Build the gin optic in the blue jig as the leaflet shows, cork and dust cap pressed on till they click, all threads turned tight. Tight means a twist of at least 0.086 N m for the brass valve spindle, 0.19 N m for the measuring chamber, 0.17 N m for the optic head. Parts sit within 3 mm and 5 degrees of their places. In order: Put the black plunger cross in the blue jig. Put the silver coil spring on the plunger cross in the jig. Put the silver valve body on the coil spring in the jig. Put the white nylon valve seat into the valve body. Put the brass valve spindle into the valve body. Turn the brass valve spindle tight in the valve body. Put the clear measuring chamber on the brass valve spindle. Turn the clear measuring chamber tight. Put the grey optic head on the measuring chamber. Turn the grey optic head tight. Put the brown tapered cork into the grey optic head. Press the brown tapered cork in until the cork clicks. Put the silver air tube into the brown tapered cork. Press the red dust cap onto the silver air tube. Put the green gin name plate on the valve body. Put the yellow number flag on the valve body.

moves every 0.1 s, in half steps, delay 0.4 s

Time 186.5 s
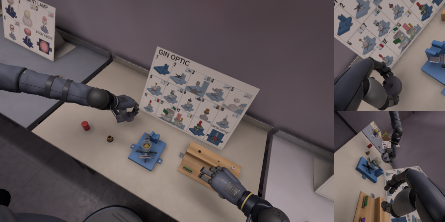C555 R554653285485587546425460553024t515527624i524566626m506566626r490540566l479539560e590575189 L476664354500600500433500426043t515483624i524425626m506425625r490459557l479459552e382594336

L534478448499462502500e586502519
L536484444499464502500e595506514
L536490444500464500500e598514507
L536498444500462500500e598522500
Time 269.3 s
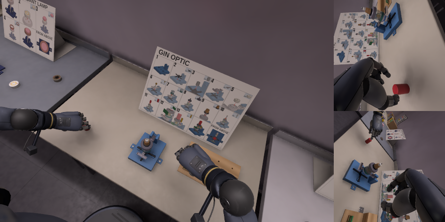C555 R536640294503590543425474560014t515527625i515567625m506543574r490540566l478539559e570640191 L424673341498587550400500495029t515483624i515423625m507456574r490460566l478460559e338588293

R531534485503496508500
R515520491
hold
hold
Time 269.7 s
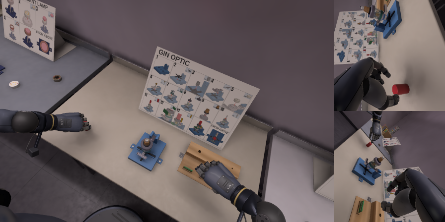C555 R551650286488588546425462554014t515527625i515567625m506543574r490540566l478539559e569638178 L424673341498587550400500495029t515483624i515423625m507456574r490460566l478460559e338588293

hold
hold
R500500500499500502500 L500510511e506496516
L499520522e515496531
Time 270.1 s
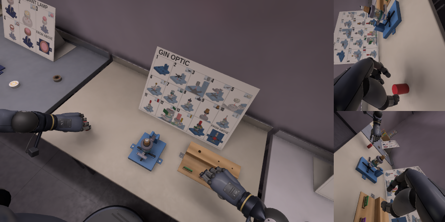C555 R553653285485587547426459553014t515527625i515567625m506543574r490540566l478539559e568638177 L424673341498587550400500495029t515483624i515423625m507456574r490460566l478460559e338588293

L498530528e517498536
L499534526e519502535
L498528519
L499520513
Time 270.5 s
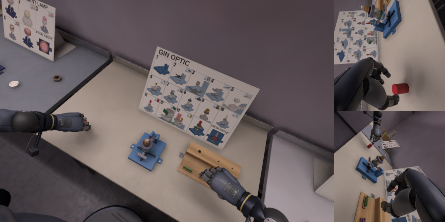C555 R553653285485587547426459553014t515527625i515567625m506543574r490540566l478539559e568638177 L424675343498587550400500495029t515483624i515423625m507456574r490460566l478460559e339588297

L499512506
hold
hold
hold
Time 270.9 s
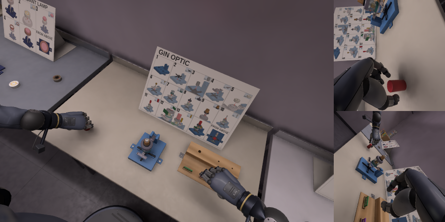C555 R553653285485587547426459553014t515527625i515567625m506543574r490540566l478539559e568638177 L424681348498587550400500495029t515483624i515423625m507456574r490460566l478460559e343588303

Lt500493500i500504500
L500498500
Li500504500
Lt500495500i500504500
Lt500496500i500504500
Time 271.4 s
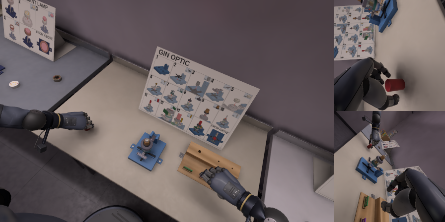C555 R553653285485587547426459553014t515527625i515567625m506543574r490540566l478539559e568638177 L424682348498587550400500495029t515483624i515423625m507456574r490460566l478460559e343588303

Lt500496500i500504500
Lt500496500i500504500
Lt500495500i500504500
Lt500499500i499500500
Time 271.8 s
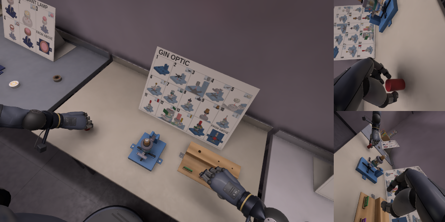C555 R553653285485587547426459553014t515527625i515567625m506543574r490540566l478539559e568638177 L424682348498587550400500495018t515475625i515428625m507456574r490460566l478460559e343588303

Lt501492497i501508498m500500499r500500499l501500499
Lt501484494i502517495m500500497r500500497l501500498
Lt502478492i504522493l501500497
L503490499i503521493m500500497r500500497
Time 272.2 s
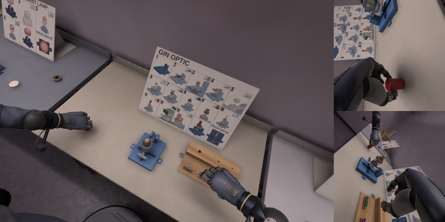C555 R553653285485587547426459553014t515527625i515567625m506543574r490540566l478539559e568638177 L424682348498587550400500495014t515472625i515431625m507456574r490460566l478460559e343588303

L505470498t501480494i503521493m500500497r500500497l501500498
L509446495500502500500m500500497r500500497l500500498
L517426492499506502500m500500497r500500497l500500498
L532414488499508502500
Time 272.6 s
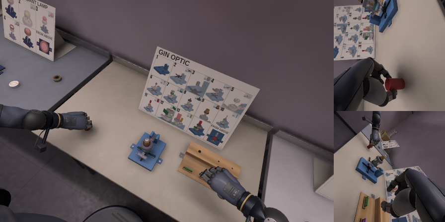C555 R553653285485587547426459553014t515527625i515567625m506543574r490540566l478539559e568638177 L424682348498587550400500495011t516470623i516432625m507456572r490460563l479460557e343588303

L545410483500508500500t502480493m500500497r500499497l500499498
L558414478500508500500
L570422472500508500500m500500497r500499498l500499498
L579432470500508500500
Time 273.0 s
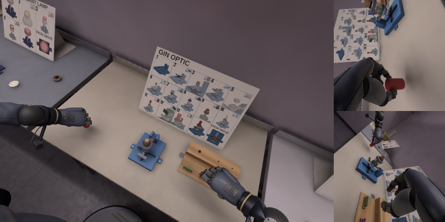C555 R553653285485587547426459553014t515527625i515567625m506543574r490540566l478539559e568638177 L427669347499587550400500498011t515470624i515432625m507456568r490460560l479460554e340585298

L587442467500508500500m500499497r500499499l500499498
L593450465498508499500
L595458464498508499500
L598468463500510500500r500499499
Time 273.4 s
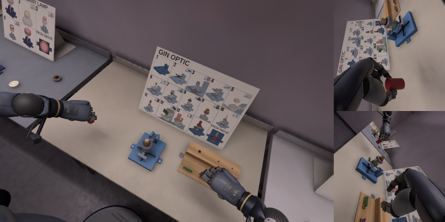C555 R553653285485587547426459553014t515527625i515567625m506543574r490540566l478539559e568638177 L440651342502587550400500504011t515470624i515432625m507456565r490459558l478459552e343586303

L599474461500510500500
L601480460501508498500
L601486460501508498500e623506573
L599494461500508500500
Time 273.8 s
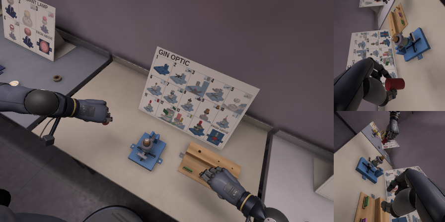C555 R553653285485587547426459553014t515527625i515567625m506543574r490540566l478539559e568638177 L460641334505587549401500510011t515470624i515432625m507455563r490459557l478458551e357588321

L591500464502508501500
L577506469501506498500
L559508476501506498500
L536506483
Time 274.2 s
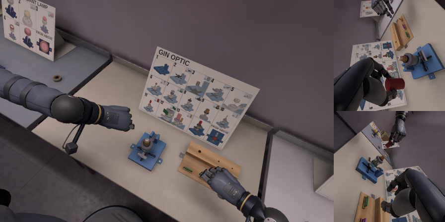C555 R553653285485587547426459553014t515527625i515567625m506543574r490540566l478539559e568639177 L482637326508587549401500517011t515470624i515432625m507455562r490458556l478458551e383590336

L514504493
hold
hold
hold
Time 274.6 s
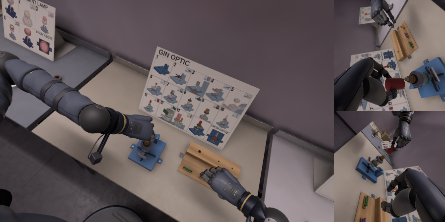C555 R554653285485587547426459553014t515527625i515567625m506543574r490540566l478539559e568638177 L497638320510587549402500521011t515470624i515432625m507455562r490458556l478458551e399593341

L498502499
L497506501504500502500
L496510500
L498510499501500503500
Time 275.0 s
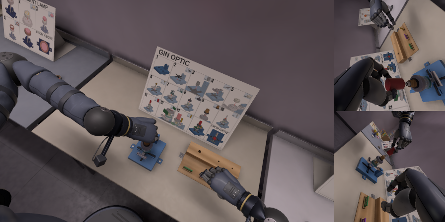C555 R553653285485587547426459553014t515527625i515567625m506543574r490540566l478539559e568639177 L498639319510587549402500521011t515470624i515432625m507455562r490458556l478458551e400593341

L498510499501500503500
L500510500
L500512500
L500512500
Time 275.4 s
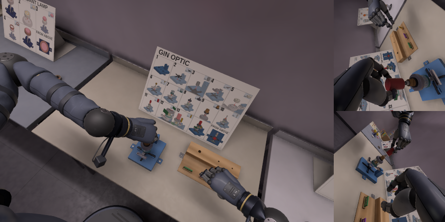C555 R553653285485587547426459553014t515527625i515567625m506543574r490540566l478539559e568639177 L497640319510586550402499521011t515470624i515432625m507455562r490458556l478458551e400594341

L498510499
L500510500
L500510500
L500510500
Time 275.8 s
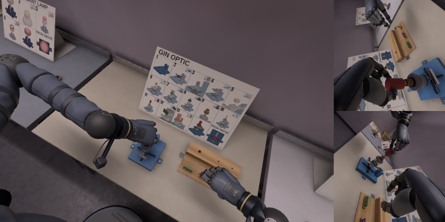C555 R553653285485587547426459553014t515527625i515567625m506543574r490540566l478539559e568639177 L497643319509586551402497521011t515470624i515432625m507455562r490458556l478458551e400596341

L500510500
L500512500
L500512500
L500510500
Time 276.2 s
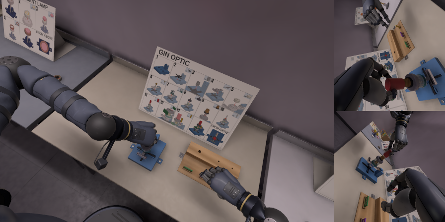C555 R553653285485587547426459553014t515527625i515567625m506543574r490540566l478539559e568639177 L497645319509586551402497521011t515470624i515432625m507455562r490458556l478458551e400597341

L500510500
L498510499e498502499
L498510499e498502499
L500510500e500502500
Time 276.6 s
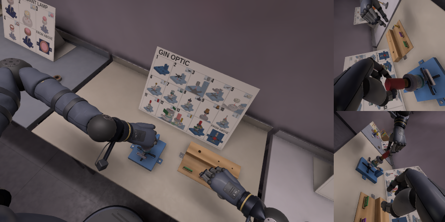C555 R553653285485587547426459553014t515527625i515567625m506543574r490540566l478539559e568639177 L497647320509586551402497521011t515470624i515432625m507455562r490458556l478458551e400599340

R500500500 L500508500
hold
hold
hold
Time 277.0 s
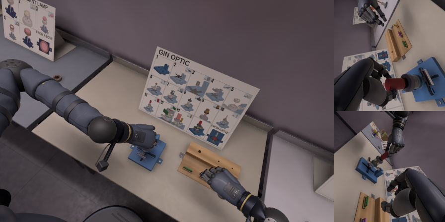C555 R553653285485587547426459553014t515527625i515567625m506543574r490540566l478539559e568638177 L497650319509586551402497521011t515470624i515432625m507455562r490458556l478458551e400599340

L500504500
L500508500
L498510499
L498512499
L499514502
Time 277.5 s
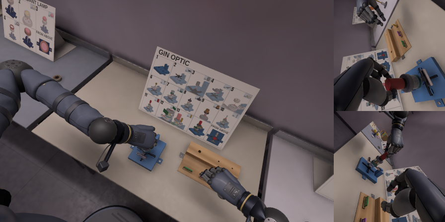C555 R553653285485587547426459553014t515527625i515567625m506543574r490540566l478539559e568638177 L497650319509586551402498521011t515470624i515432625m507455562r490458556l478458551e400600340

L499514502
L499514502
hold
hold
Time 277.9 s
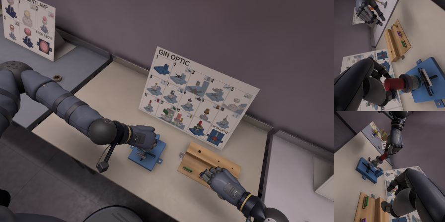C555 R553653285485587547426459553014t515527625i515567625m506543574r490540566l478539559e568638177 L497651319509586551402498521011t514470624i515432625m507455562r490458556l478458551e400600340

hold
L497508501
L497502501
L499500502
L499498502
hold
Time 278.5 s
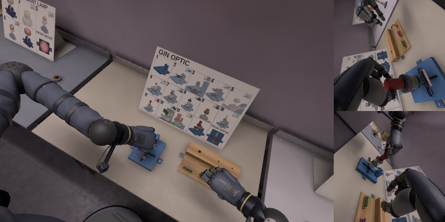C555 R553653285485587547426459553014t515527625i515567625m506543574r490540566l478539559e568638177 L497651319510585551402498521011t514470624i515433624m507455562r490458556l478458551e400600340

L498498499
hold
hold
Lt501485496i502516496r500499500
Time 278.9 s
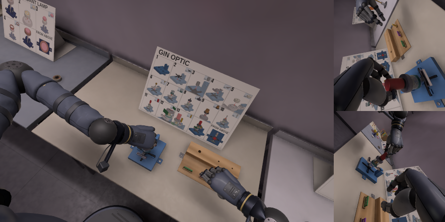C555 R553653285485587547426459553014t515527625i515567625m506543574r490540566l478539559e568638177 L497651320509586551402498521012t515470624i515433625m507455562r490458556l478458551e400600340

Lt501495499i501505499
L500500500t500501500i500499500r500501500
Lt500502500i500498500r500501500
Lt500503500i500497500
Lt500504500i500496500
Lt500507500i500495500m500501505r500500503l500501503
Li500497500m500502507r500501503
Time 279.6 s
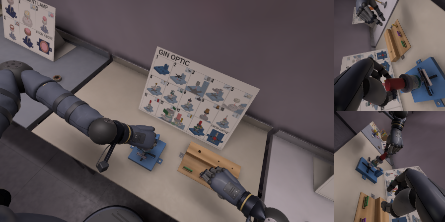C555 R553653285485587547426459553014t515527625i515567625m506543574r490540566l478539559e568638177 L497651319509586551402498521014t515472624i515431625m507455562r490458556l478458551e400600340

Li500499500m500501508r500501507l501502506
Lt500502500m499500506l500501503
Lm499500505
Lr500500502l500500502
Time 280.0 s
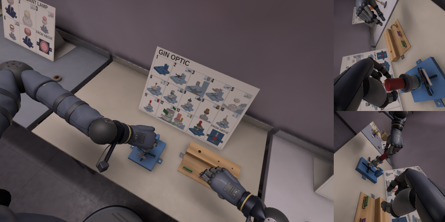C555 R553653285485587547426459553014t515527625i515567625m506543574r490540566l478539559e568638177 L497651319509586551402497521021t515477624i515426625m507456565r490458558l478459552e400600340

Lm500500502r500500502
hold
Lr500500502l500500502
R497500501501500498500t500496500i500504500 L499496497t500503500i500498500
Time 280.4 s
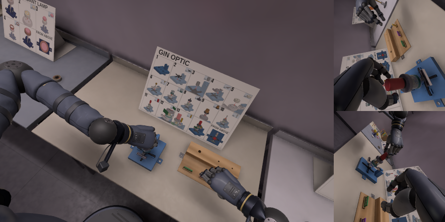C555 R553653285485587547426459553014t515527625i515567625m506543574r490540566l478539559e568638177 L497651319509586551402497521024t515480624i515425625m506457574r491459564l478460557e400600340

R492502507501498494500t500488500i500512500 L498482490
R482506516501498487500t500486500i500514500 L494466484l501501501
R474512523504498482500 L478456490497502497500
R470522528504498477500 L457454507493502492500
R465534528503496473500 L430462528488506488500
R465544528505496469500 L406474543484508486500
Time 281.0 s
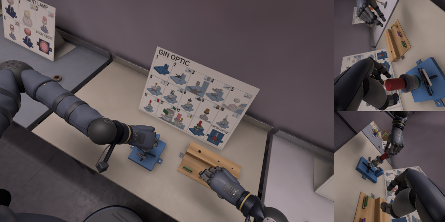C555 R552654286487588547424461552024t515520625i515574625m506543574r490540566l478539559e568639179 L497648318509586551402498521027t515482624i515424625m506457574r491460566l478460559e401598341

R470552524506496468500 L394486551482508486500
R475554517505496469500 L396496550483508484500
R485548509503496475500 L412504546485506485500
R493540506501498478500 L425510541486504487500
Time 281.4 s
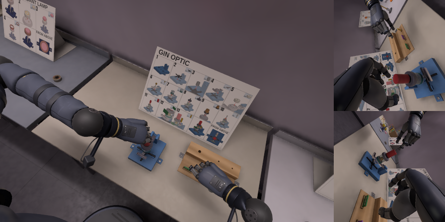C555 R547660292502587549417474550035t515512625i515581625m506543574r490540566l478539559e567642183 L486640321516588545403505524028t515483624i515423625m506457574r491460566l479461560e376592333

R496534505501498483500 L431514537487506490500
R495528502501498487500 L432520535490506489500
R496522500500498489500 L432522535490506489500
R496516500501500492500 L430526534488506488500
